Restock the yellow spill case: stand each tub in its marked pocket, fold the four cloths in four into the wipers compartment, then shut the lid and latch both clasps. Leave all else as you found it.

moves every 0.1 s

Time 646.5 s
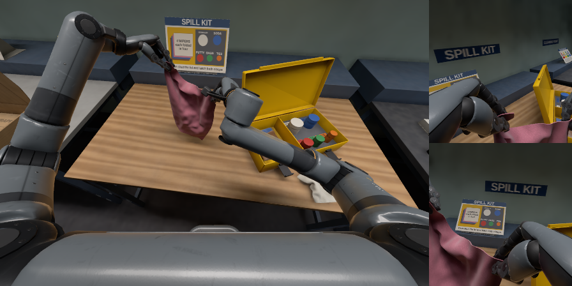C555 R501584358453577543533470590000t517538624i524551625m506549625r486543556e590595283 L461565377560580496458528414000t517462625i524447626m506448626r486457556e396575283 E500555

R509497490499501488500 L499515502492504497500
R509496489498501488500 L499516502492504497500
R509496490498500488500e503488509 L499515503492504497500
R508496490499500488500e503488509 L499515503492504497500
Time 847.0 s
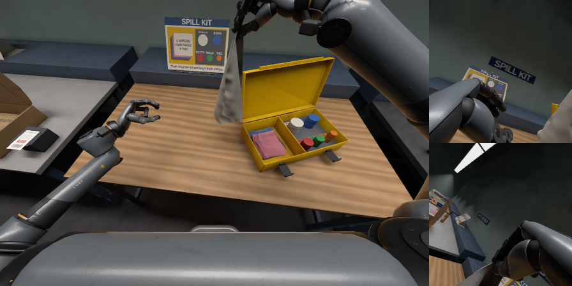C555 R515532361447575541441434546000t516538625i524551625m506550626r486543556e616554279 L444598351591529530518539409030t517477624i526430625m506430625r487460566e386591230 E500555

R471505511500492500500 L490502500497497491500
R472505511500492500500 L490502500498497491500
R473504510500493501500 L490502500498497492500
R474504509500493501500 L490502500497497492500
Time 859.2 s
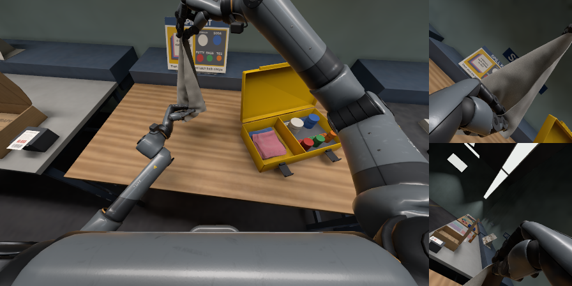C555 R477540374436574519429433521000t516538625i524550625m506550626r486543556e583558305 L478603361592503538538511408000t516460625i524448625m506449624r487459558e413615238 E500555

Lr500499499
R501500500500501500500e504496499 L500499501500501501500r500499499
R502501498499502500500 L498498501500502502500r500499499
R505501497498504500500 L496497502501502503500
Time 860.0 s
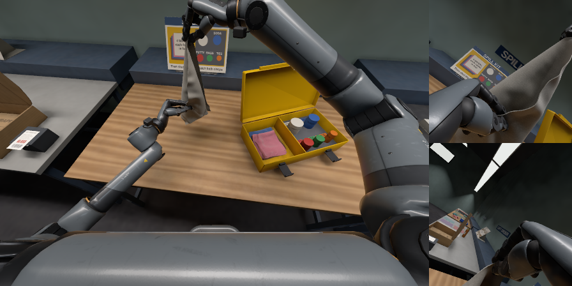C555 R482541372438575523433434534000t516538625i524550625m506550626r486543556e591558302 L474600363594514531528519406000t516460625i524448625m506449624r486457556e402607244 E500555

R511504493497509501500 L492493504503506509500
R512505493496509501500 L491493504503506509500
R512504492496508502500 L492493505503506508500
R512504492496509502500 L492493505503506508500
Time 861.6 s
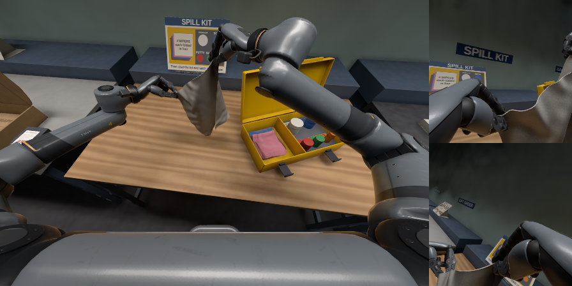C555 R501552360448577537468442575000t516538625i524550625m506550626r486543556e605572287 L461591370582557504478538410000t516459624i524448625m506449624r486457556e382569266 E500555

R507514492496509501500 L499493504503506509500
R506515492496509501500 L499493505503506508500
R505515492496509501500 L500492505503506508500
R506516492496508501500 L500493505503506509500
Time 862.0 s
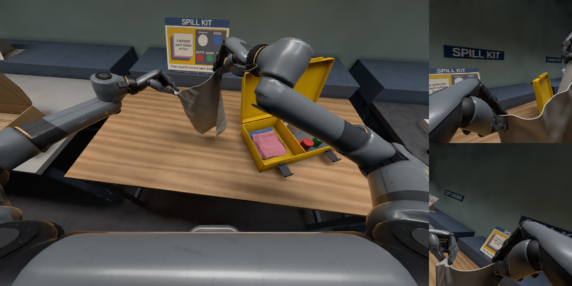C555 R504557357451578539478446581000t516538625i524550625m506550626r486543556e605577284 L461589372575566500467539414000t516459624i524448625m506449624r486457556e383562271 E500555

R506516492496508501500 L500493505503506509500
R506516492496509501500 L500493504503506509500
R506516492496509501500e500508495 L500493504503506508500
R505517492496509501500e500507495 L499493505503506508500
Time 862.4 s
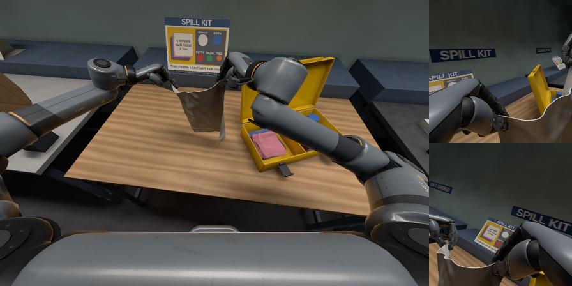C555 R507565353455580540492451587000t516538625i524550625m506550626r486543556e605581281 L460586374565576497453537420000t516459624i524448625m506449624r486457556e385557275 E500555

R505516492496509501500 L500493505504506509500
R506516492496509501500 L501493505504506509500
R506516492496508501500 L501493505503506508500
R506515492496508501500 L501493504503506508500
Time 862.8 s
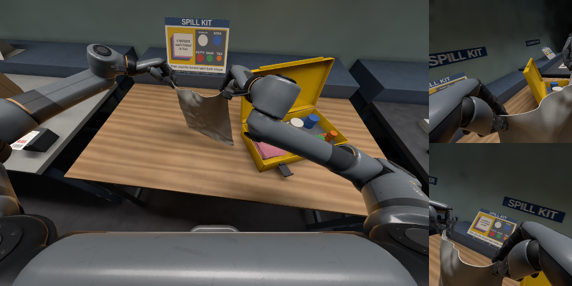C555 R509572350459581541504456590000t516538625i524550625m506550626r486543556e604585278 L460583376555584495441534427000t515459624i524448625m506449624r486457556e387553280 E500555

R506516492496509501500 L500493504503506509500
R505516492497509500500 L500494504503505509500
R504514493497507500500 L500494504503505508500
R504511495497506501500 L500495503502505506500
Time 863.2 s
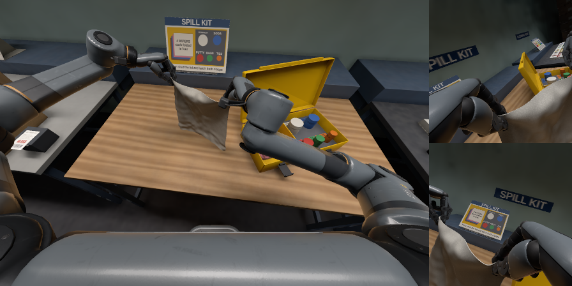C555 R512579347463583542515461591000t516538625i524550625m506550626r486543556e603589276 L459581378544590495432529433000t515459624i524448625m506449624r486457556e390549284 E500555

R503508497498505501500 L500496503502503505500
R502505498498503500500 L500498502501502503500
L500498500
R500500499
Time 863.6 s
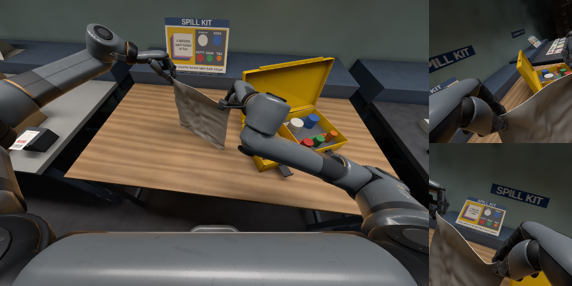C555 R513581346464584541519463591000t516538625i524550625m506550626r486543556e602591276 L459580379540591495429528435000t515459624i524448625m506449624r486457556e392548286 E500555

hold
hold
hold
hold
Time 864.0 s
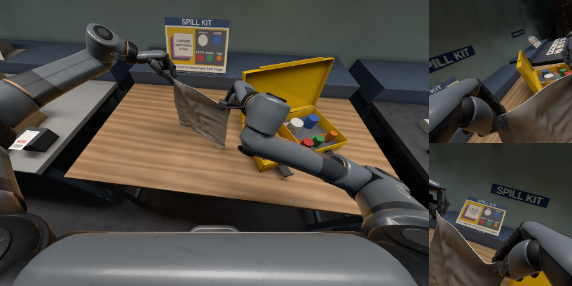C555 R512581346464584541519463591000t516538625i524550625m506550626r486543556e602591276 L459580379540591495429528435000t515459624i524448625m506449624r486457556e391548286 E500555

hold
L500500500
hold
hold
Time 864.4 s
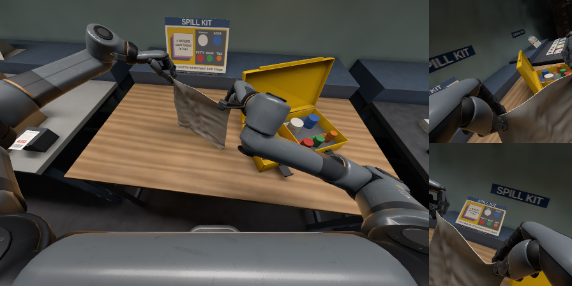C555 R512581346464584541519463591000t516538625i524550625m506550626r486543556e602591276 L459580379540591495429528435000t515459624i524448625m506449624r486457556e391548286 E500555

hold
hold
hold
hold
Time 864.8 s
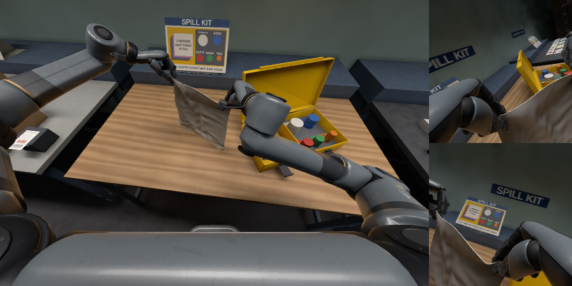C555 R512581346464584541519463591000t516538625i524550625m506550626r486543556e602591276 L459580379540591495429528435000t515459624i524448625m506449624r486457556e391548286 E500555

R500504499501500500500 L500505499
R499510498 L499511498501500500500
R499517498501499499500e505503492 L499517498501500499500
R498522496501498499500e506503489 L497521497501500499500
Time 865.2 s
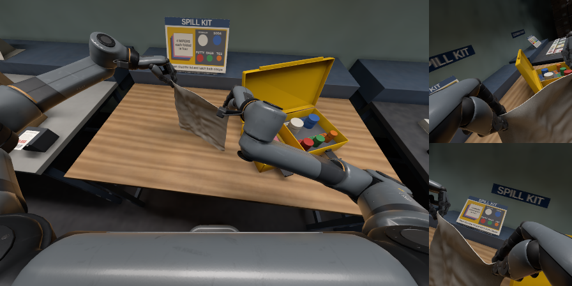C555 R512586346464583542517461591000t516538625i524550625m506550626r486543556e603592274 L459586378541591496429529436000t515459624i524448625m506449624r486457556e391550285 E500555

R497524494502498499500 L496524495501500499500
R495524492502498499500 L495523493501500499500
R492520488 L493520488501500499500
R490516484500499499500 L490517484501501499500
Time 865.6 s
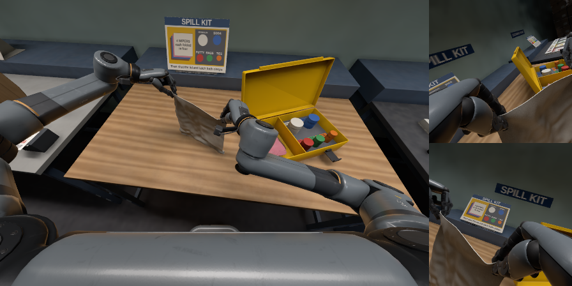C555 R510595342464583543515459590000t516538625i524550625m506550626r486543556e604595268 L457594375542591497430531436000t515459624i524448625m506449624r486457556e388555281 E500555

R489514481 L488515481
R488514480500499499500 L488514480500502500500
R488514481499499500500e496506496 L488514481
R489514482498499500500e496506497 L489515482499501501500
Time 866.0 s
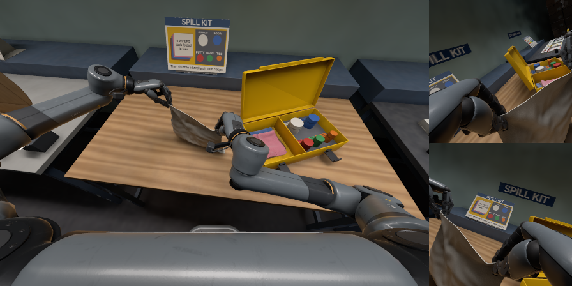C555 R505601334465583543514459590000t516538625i524550625m506550626r486543556e602599266 L452601367543590497428531438000t515459624i524448625m506449624r486457556e384556274 E500555

R489515483 L489515483
R489516483498499499500 L489516483
R490516483497499499500 L489516482500501501500
R490516483497500500500 L490517483
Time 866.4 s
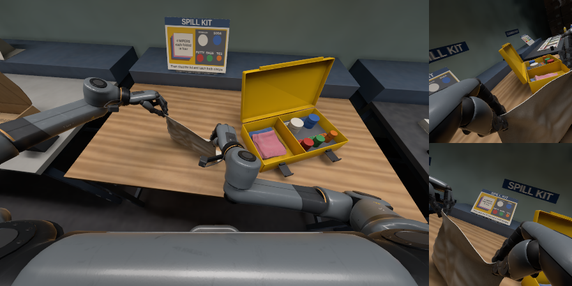C555 R500608327465585540512462592000t516538625i524550625m506550626r486543556e599603264 L447607359542591496427530438000t515459624i524448625m506449624r486457556e380556267 E500555

R490517483497500500500 L490517484499500501500
R490517484497500500500 L490518484499500502500
R490517484497500500500e494507496 L489518483
R490517483497499500500 L490517483500500501500
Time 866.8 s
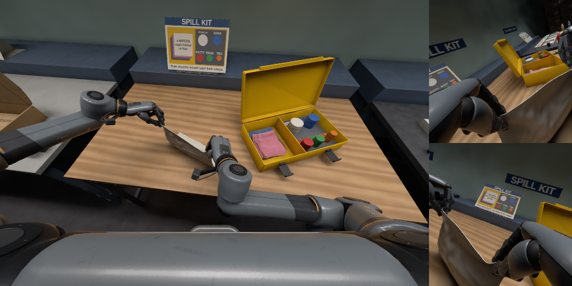C555 R495616318465587536512466593000t516538625i524550625m506550626r486543556e595606261 L442616351540592495427528438000t515459624i524448625m506449624r486457556e378556261 E500555

R490517483497499500500 L490517484499500501500
R489517483497500500500 L490517483499500502500
R490517484497500500500 L490517483
R490517484497500500500 L490517484500500501500
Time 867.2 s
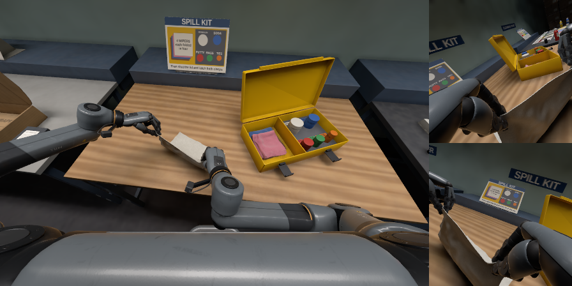C555 R491623311465588532512470595000t516538625i524550625m506550626r486543556e592610258 L438623343538592495427527438000t515459624i524448625m506449624r486457556e376556256 E500555

R490517484497500500500e492506495 L490518484500500501500
R490517484497500500500e492505496 L490517484499500502500
R490517484497500500500 L490517484
R491515485497500499500 L491516485
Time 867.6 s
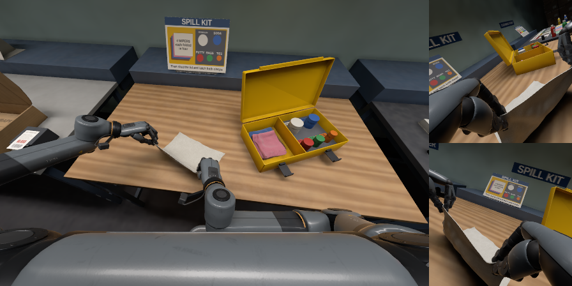C555 R486631304466589528512474596000t516538625i524550625m506550626r486543556e589612255 L433631336536593494426525437000t515459624i524448625m506449624r486457556e375556251 E500555

R493511489 L493512488500500501500
R495508492498499500500 L495507492
R498504496 L498504496
hold
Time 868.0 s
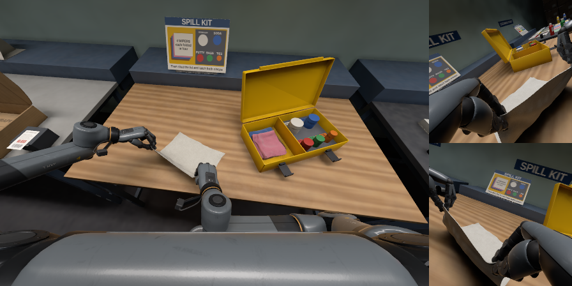C555 R485634301466590526511476596000t516538625i524551625m506550626r486543556e587614254 L431634334536593494426525437000t515459624i524448625m506449624r486457556e375556249 E500555

hold
R500500500
hold
R500500500 L500500501
R503499504499501500500 L502499504499499501500
R506498510497501500500 L505497509498499502500
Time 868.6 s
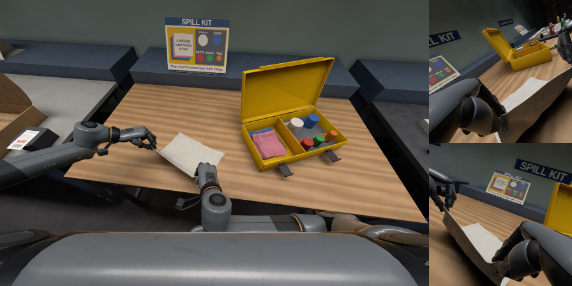C555 R485634302466590526511477597000t516538625i524550625m506550626r486543556e587614254 L432634334535593494426524437000t515459624i524448625m506449624r486457556e375556250 E500555

R509497516495500501500 L508495515497500504500
R511496521493500501500e508493509 L511495520496500505500
R513495524493501501500e508492511 L514494523496499505500
R514495525492501501500 L514495524496499505500m500508496
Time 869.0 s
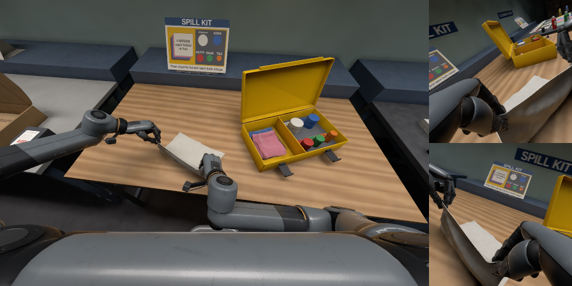C555 R489632310465592518512486598000t516538625i524551625m506550626r486543556e590611257 L436632342529595489425515435000t515459624i524448625m506449624r486457556e377557258 E500555

R513497525492501501500 L513499524495499506500
R513501524492502501500 L513503523495498506500
R513506523492503501500 L513508523495498506500
R513510523492503501500 L513512521495498506500
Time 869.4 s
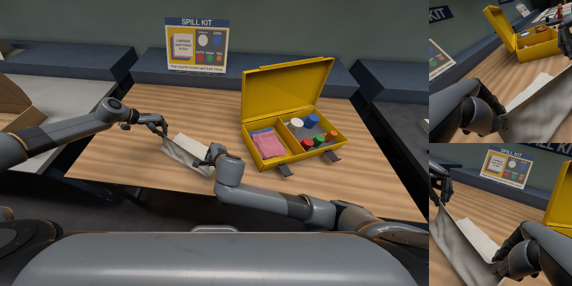C555 R495633320463593507515498599000t516538625i524551625m506550626r486543556e592609260 L441634352521596482426504433000t516459624i524448625m506449624r486457556e382559270 E500555

R512513522492503501500e504495507 L512514520495498506500
R511515521492503502500e503495507 L511515520495498506500
R511517520493503502500e502497505 L511516519495498506500
R510517518493503501500 L510517517495497505500
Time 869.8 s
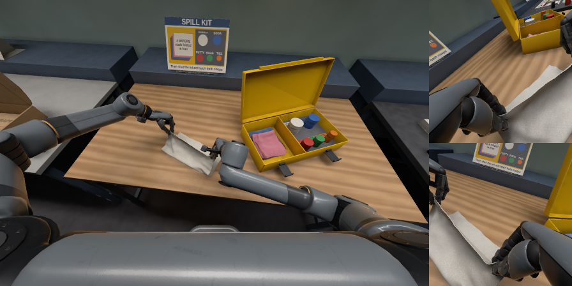C555 R500639329461592498519511598000t516538625i524551625m506550626r486543556e593607262 L446640360513596474428491431000t516459624i524448625m506449624r486457556e390562282 E500555

R509518515494504501500 L509518514496497505500
R508518513495504501500 L507517511497498504500
R507517510496503501500 L505515508497498504500
R505514508496502501500 L505514507497498503500
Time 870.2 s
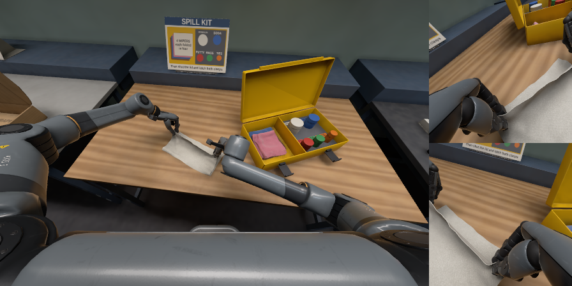C555 R503647335459591492524519595000t516538625i524551625m506550626r486543556e592608263 L448647365508595469432482429000t516459624i524448625m506449624r486457556e398565289 E500555

R505513507497503501500 L505513507498498503500
R505514507497503501500 L505513507498498503500
R505514507497503501500 L504513508497499503500
R504513507497503501500 L504513507497499503500
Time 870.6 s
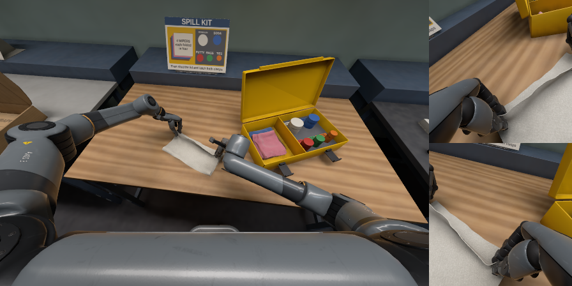C555 R505652338458590489527524593000t516538625i524551625m506550626r486543556e591608263 L450653368506594465434477428000t516459624i524448625m506449624r486457556e405568294 E500555

R504512506497502500500 L504512506498499503500
R504510505498502500500 L504510505498499502500
R502505503 L502505503499499501500
hold
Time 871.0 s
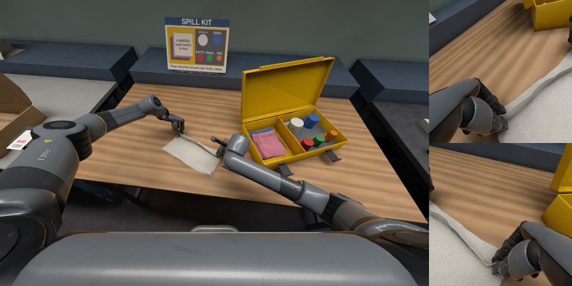C555 R506657340457589487530527591000t516538625i524551625m506550626r486543556e589609263 L452657370503592462436472428000t516459624i524448625m506449624r486457556e411571297 E500555

hold
hold
hold
hold
hold
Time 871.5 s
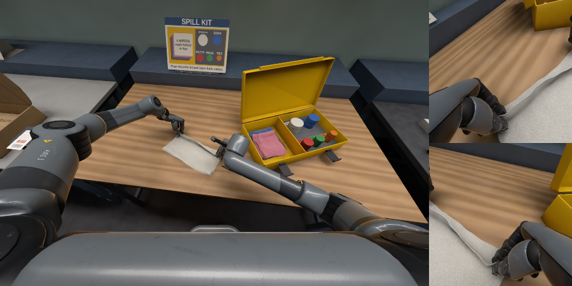C555 R506657340457589487530527592000t516538625i524551625m506550626r486543556e590609264 L452657370503593462436473428000t516459624i524448625m506449624r486457556e410571297 E500555

hold
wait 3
R501500502
R502501503e502497504 L501500501
R502501503
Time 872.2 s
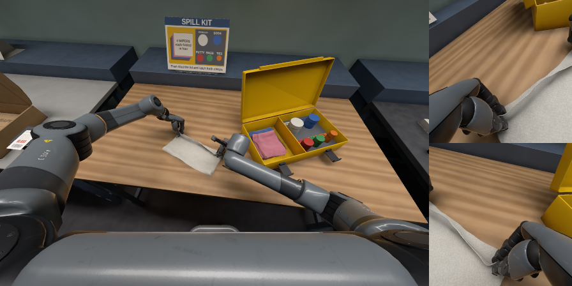C555 R507657341457589487530527592000t516538625i524551625m506550626r486543556e590608264 L452657371503593462436473428000t516459624i524448625m506449624r486457556e411571297 E500555

R503501503 L501500501
hold
hold
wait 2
R500499501t503521493i500494498m500492495r500500501 L501500501t503482494i499511496m500506497r500500501
